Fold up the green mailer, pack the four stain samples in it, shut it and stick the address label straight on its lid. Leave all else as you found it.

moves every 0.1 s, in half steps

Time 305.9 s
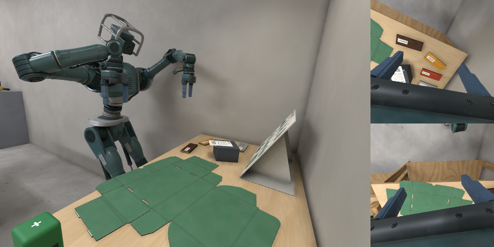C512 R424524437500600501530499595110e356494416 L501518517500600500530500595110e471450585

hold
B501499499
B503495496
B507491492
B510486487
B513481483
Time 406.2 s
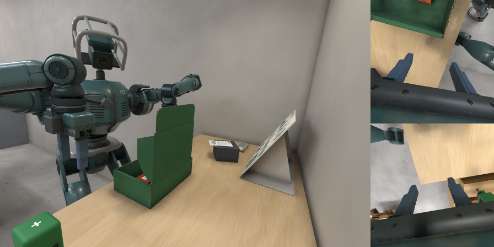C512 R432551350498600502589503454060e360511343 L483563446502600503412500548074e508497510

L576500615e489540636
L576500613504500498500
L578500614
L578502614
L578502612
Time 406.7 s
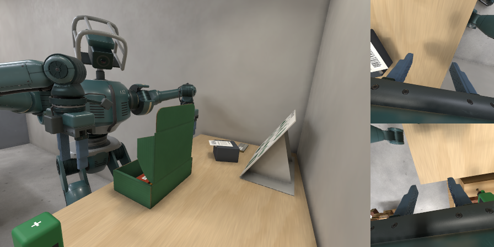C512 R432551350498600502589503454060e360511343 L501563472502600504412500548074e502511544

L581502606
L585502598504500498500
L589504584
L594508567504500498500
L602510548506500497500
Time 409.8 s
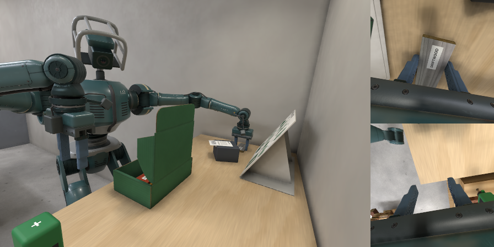C512 R432551350498600502589503454060e360511343 L586589498509598515414500551051e512523517

hold
L500500502
L500478502
L500450502
L496414500
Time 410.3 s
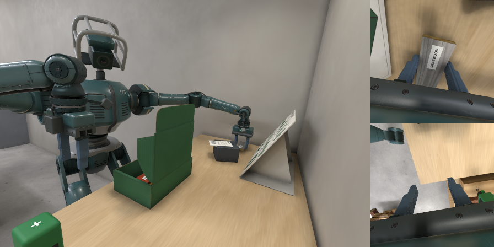C512 R432551350497600502589503454060e360511343 L586585498508599515414500551051e512521518

L488396499e490448519
L460410500
L429440504502500500500
L403468505
L387484504
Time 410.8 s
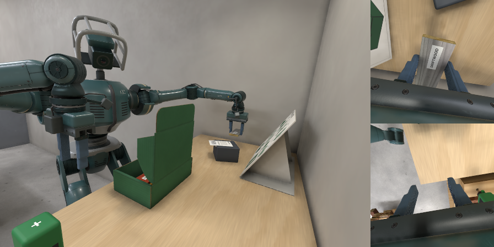C512 R432551350497600502589503454060e360511343 L572566498509598515414500551051e507511534

L375490503
L369492504
L367492502500498500500
L370494498
L375494486
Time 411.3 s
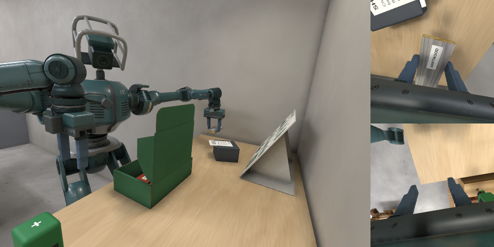C512 R432551350497600502589503454060e360511343 L539564498510598515414501551051e496518554

L380496473
L392496452
L400498434e521468468
L407500415500498502500e535448443
L415500400e544434420
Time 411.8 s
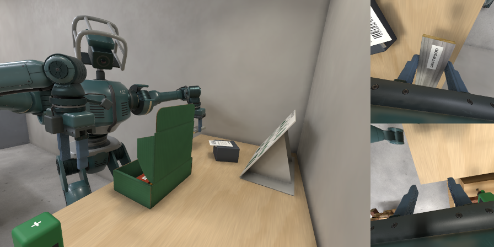C512 R432551350497600502589503454060e360511343 L511563485510598516414500550051e498514551

L418502390
L420502388498498504500
L420502386
L422502386498498502500e521450361
L422502384e507452354
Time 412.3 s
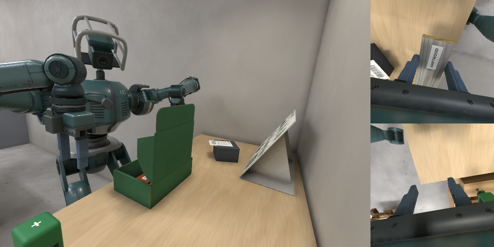C512 R432551350497600502589503454060e360511343 L491563457509598516413500549051e507499520

L424504383498498502500e495464355
L425504381e485478356
L426506383e475488361
L432506385e466496370
L440506388e461504382
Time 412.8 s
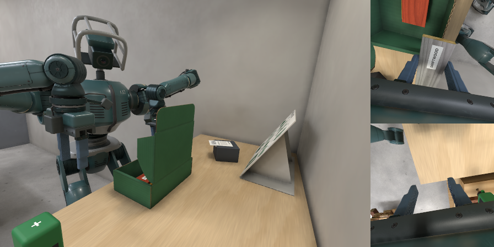C512 R432551350497600502589503454060e360511343 L474563431509598516412500548051e502493483

L461508396500498502500e463512402
L485512406e467518421
L508514416498500502500e475522439
L521516426
L519512448
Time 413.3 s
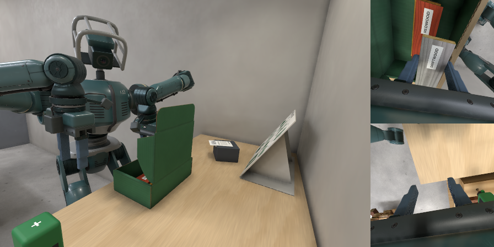C512 R432551350498600502589503454060e360511343 L471566405508598516412500548051e494497464

L508508475
hold
hold
hold
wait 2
L498500498
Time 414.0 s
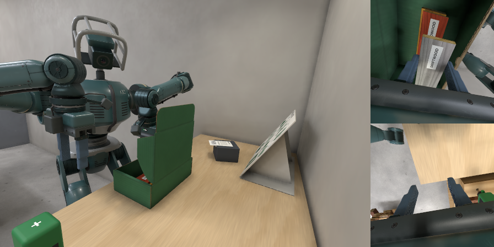C512 R432551350497600502589503454060e360511343 L472567402508598515412500548051e494498462

hold
hold
hold
L500530500
L500558500
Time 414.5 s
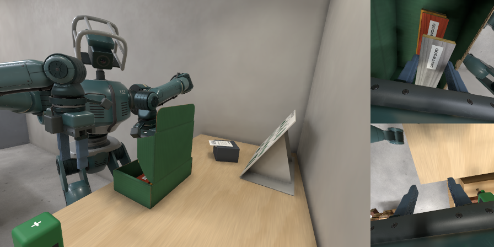C512 R432551350498600502589503454060e360511343 L471571402508598515412500548051e494499461

L500564502
L500546500
L500530500
L500518500
L500510500
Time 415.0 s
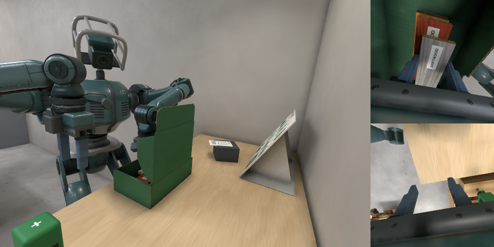C512 R432551350497600502589503454060e360511343 L471580402508598515412500548051e494505459

L500504500500500500515
hold
hold
hold
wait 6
L500492500
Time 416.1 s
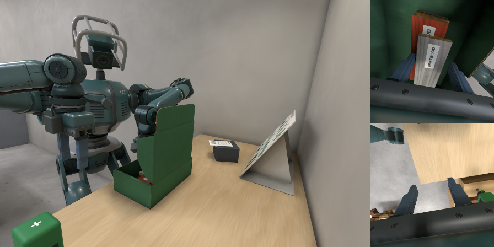C512 R432551350497600502589503454060e360511343 L471581402508598515412500548066e494505459

L497450506498500502500
L492410517496500504500
L482408547487500507500
R504496504 L475434578479500512496e539454604
R529476529496504496500 L495458596479500510500
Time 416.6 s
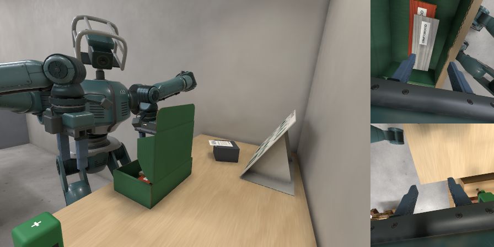C512 R432551350498600502589503454060e360511343 L468564411503600506412500548062e499495473

R555452555493508491500e547468508 L521470600487500507493
R568442571491510489500e561452516 L545478601495500506500
R570442573493512487500 L561482598500498502496
R570442571493512487500 L567482599
R570440571491510487500 L569482599502500500493
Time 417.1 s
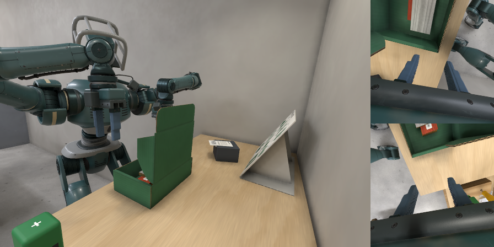C512 R449537367507600495584492446060e376501347 L479557436500600500412500547051e507496506

R570440571491510487500 L569482599
R572440571491510487500 L569482599502500500497e487528617
R570442571493510487500 L567482597
R570442571493510487500 L567482597502500500492
R570442569491510487500 L569482597
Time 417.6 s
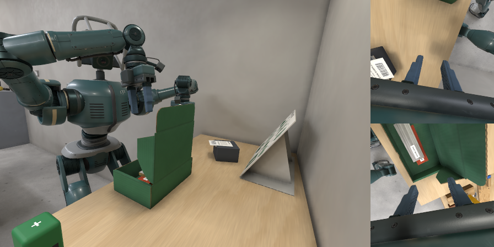C512 R467521386517598487577479440060e394489360 L496552461499600499412500548033e504505536

R566446566491510489500 L569482599502500498497
R542466542 L567482599
R517488516498502496500 L564482592
L541488558
R498500498 L516496524
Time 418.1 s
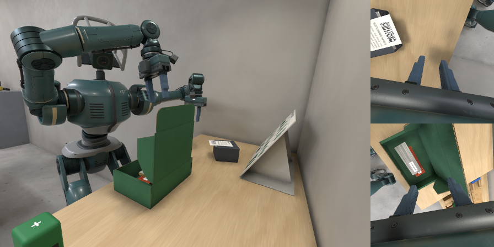C512 R477514395521596482573472437060e403484369 L512548483500600499412500548030e496516553

hold
L502502500502500500500
hold
B499496504
B498489512
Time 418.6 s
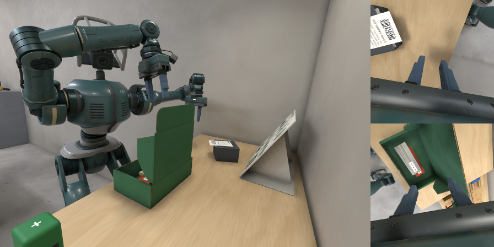C512 R477514395521596482573472438060e403484369 L512548484500600500412500548030e496516553

B496481522
L498498498 B495475529
B494470534
B494467537
B494466539
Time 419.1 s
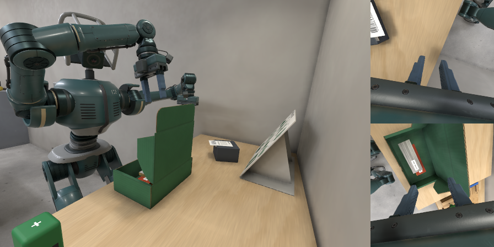C512 R474514396523596484579472446060e403484362 L499548488500600500408500538030e476516556

B494467537
B494470534
B495475528
B497483520
B498491511
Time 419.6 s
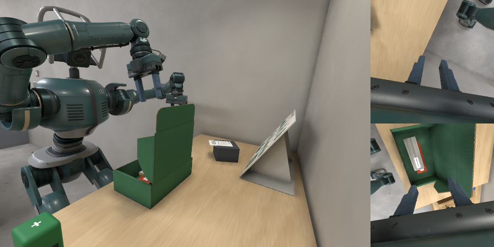C512 R470514396525596487585472455060e404484355 L485548491500600500404500527030e455516556

hold
hold
hold
hold
hold
hold
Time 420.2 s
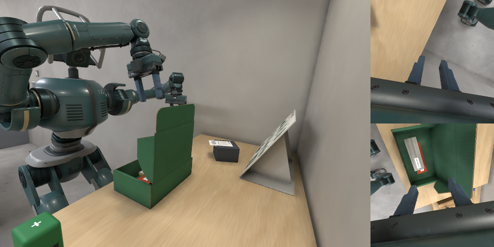C512 R470514397525596487585472456060e404484355 L485548492500600500404500527030e454516556

L500502498
L499504492496500500500
L499506484492498501500
L498510476488498503500
L497514464484496503500
